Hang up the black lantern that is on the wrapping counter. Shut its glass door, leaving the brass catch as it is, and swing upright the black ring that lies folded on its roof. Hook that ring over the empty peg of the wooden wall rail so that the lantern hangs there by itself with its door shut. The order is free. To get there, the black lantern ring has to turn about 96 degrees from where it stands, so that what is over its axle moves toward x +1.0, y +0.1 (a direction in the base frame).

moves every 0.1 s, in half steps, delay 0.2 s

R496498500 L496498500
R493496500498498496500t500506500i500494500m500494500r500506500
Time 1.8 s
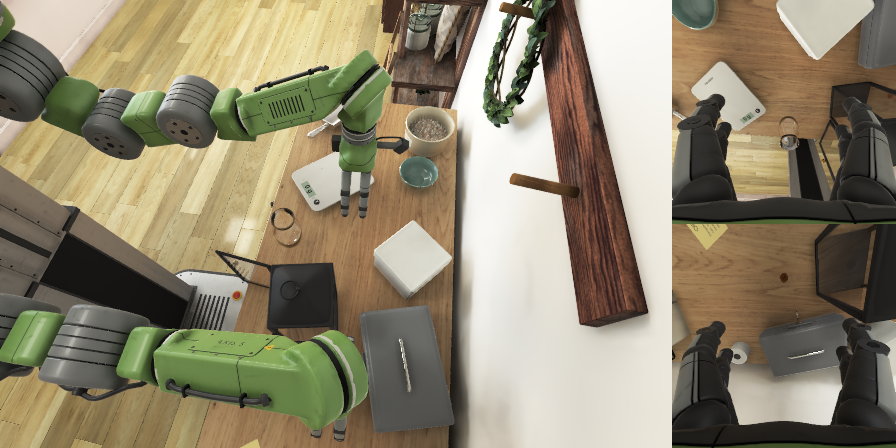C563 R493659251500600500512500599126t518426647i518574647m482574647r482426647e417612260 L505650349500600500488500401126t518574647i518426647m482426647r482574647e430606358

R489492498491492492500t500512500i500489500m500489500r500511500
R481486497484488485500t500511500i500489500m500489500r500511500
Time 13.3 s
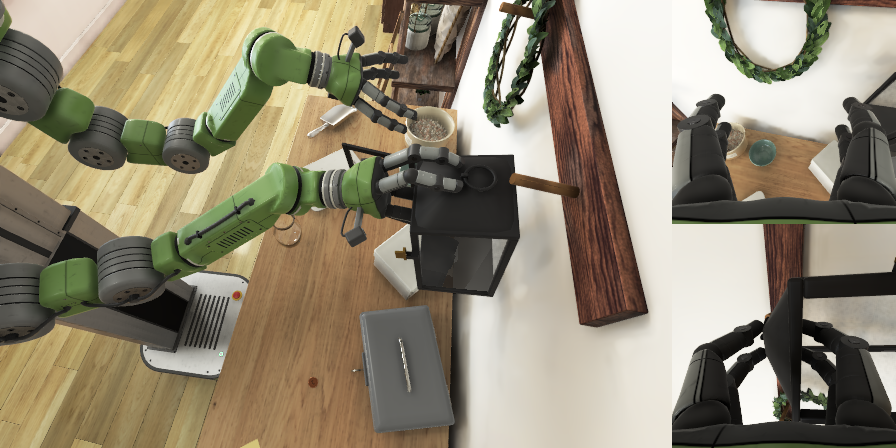C563 R535596308594472481527596496036t518470647i518523646m482523645r482470646e406633293 L526615376594534501502500400126t518574647i518426647m482426647r482574647e408644371

hold
hold
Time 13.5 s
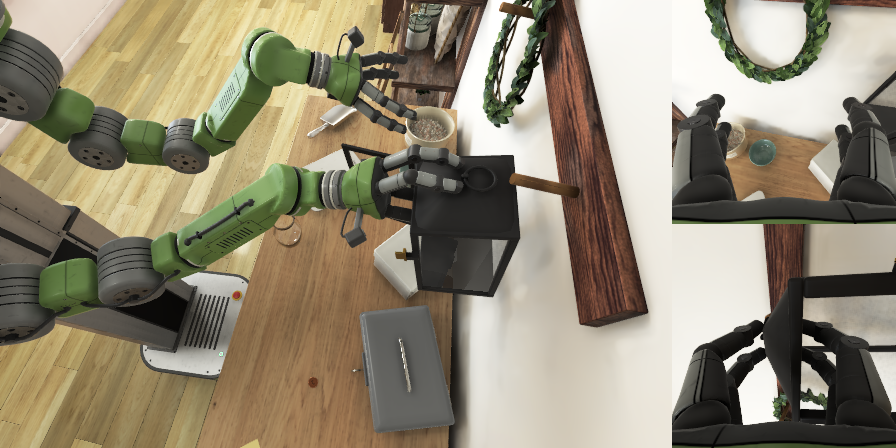C563 R535596308594472481527596496036t518470647i518523646m482523645r482470646e405633293 L526615376594534501502500400126t518574647i518426647m482426647r482574647e408644371

Rt500497500i500508501m500508502r500495500
Rt500482500i500514502m500514503r500487500 L497498498
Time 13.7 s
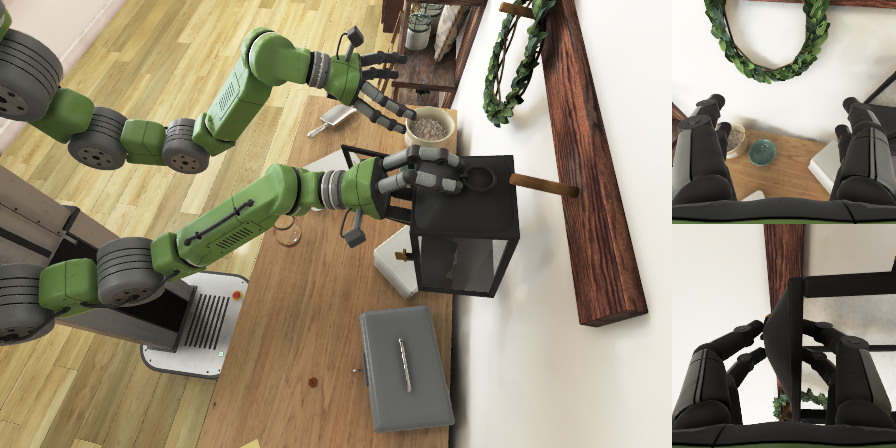C563 R535596308594472481527596496036t518470647i518523646m482523645r482470646e405633293 L526615376594534501502500400126t518574647i518426647m482426647r482574647e408644371

Rt500483500i500515502m500516502
Rt500492500i500511500m500509500
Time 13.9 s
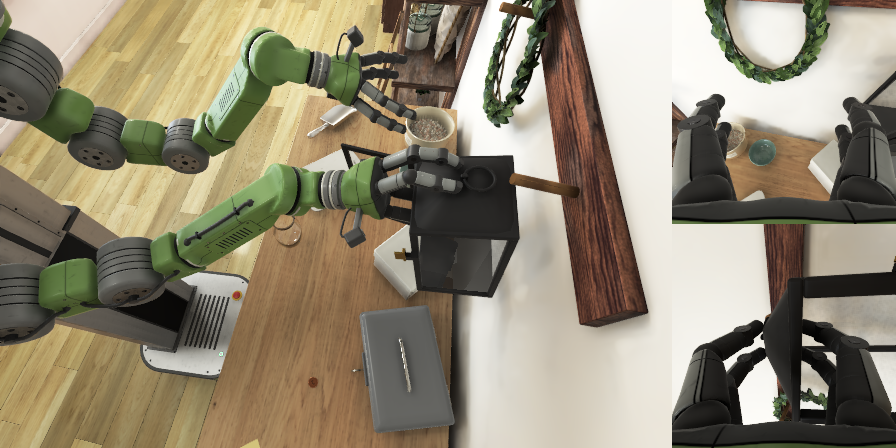C563 R535596308594472481527596496039t518470647i518524646m482525646r482470646e405633293 L526615376594534501502500400126t518574647i518426647m482426647r482574647e408644371

Rt500502500i500500499m500494499
R495494497i500494499
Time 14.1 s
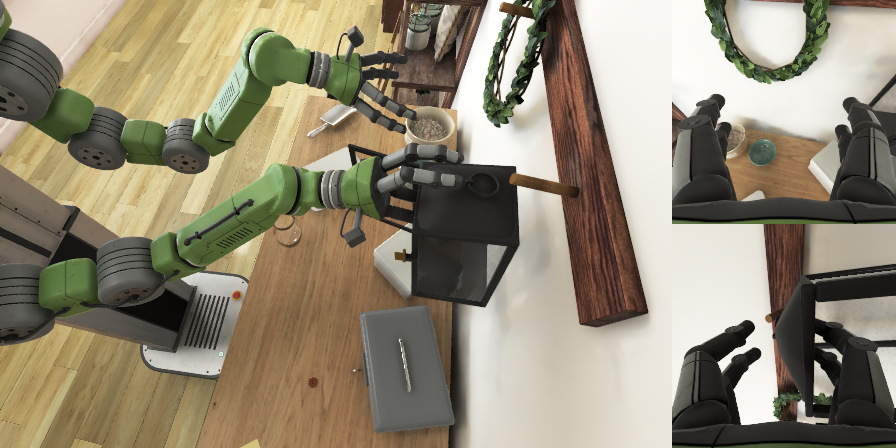C563 R535596308594473481527596496065t518456647i518537648m482541648r482461647e405633293 L526615376594534501502500400126t518574647i518426647m482426647r482574647e408644371

Ri500493499
hold
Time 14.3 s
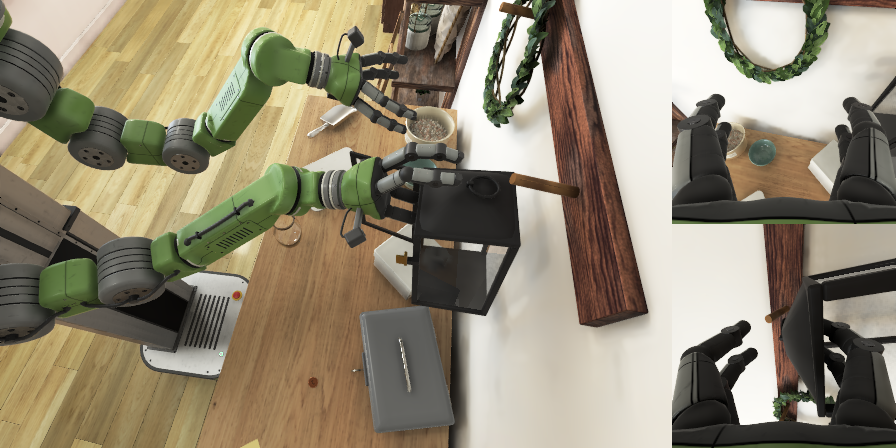C563 R535596308594473481527596496071t518456647i518543647m482547647r482458647e405633293 L526615376594534501501500400126t518574647i518426647m482426647r482574647e408644371

hold
Rt500506500i500499500m500498499r500506500
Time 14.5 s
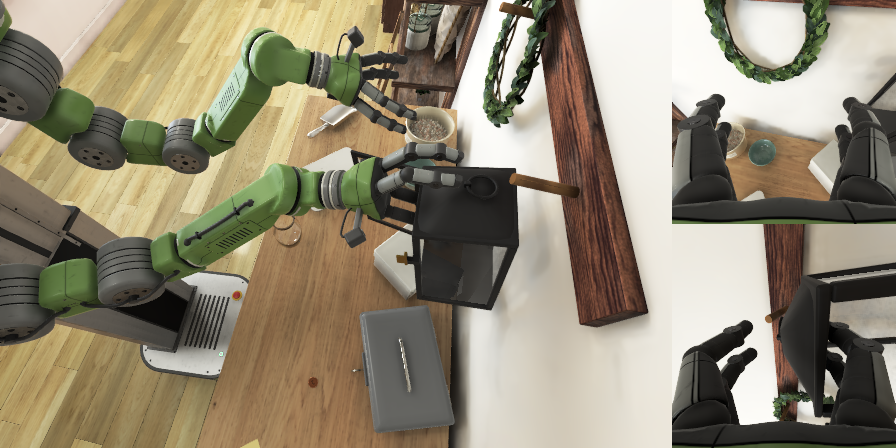C563 R535596308594473481527596496067t518458647i518540647m482543647r482458646e405633293 L526615376594534501501500400126t518574647i518426647m482426647r482574647e408644371

Ri500494500m500489499
Ri500491500
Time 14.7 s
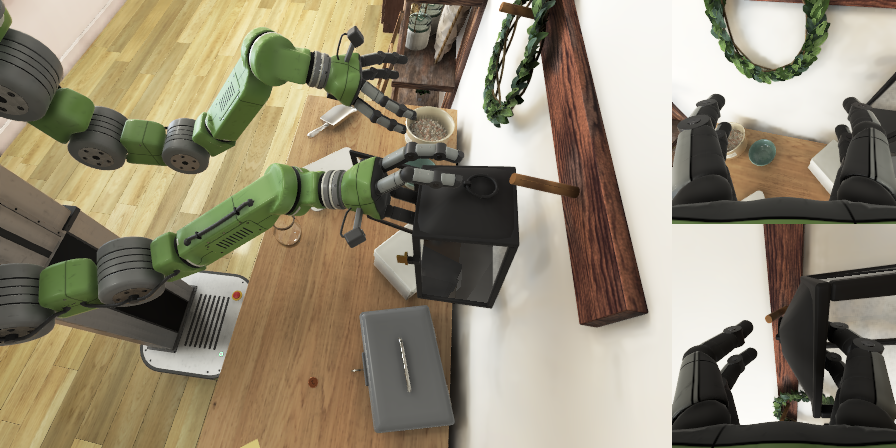C563 R535596308594473481527596496066t518458647i518540647m482543647r482458646e405633293 L526615376594534501502500400126t518574647i518426647m482426647r482574647e408644371

Ri500487499
Ri500486499
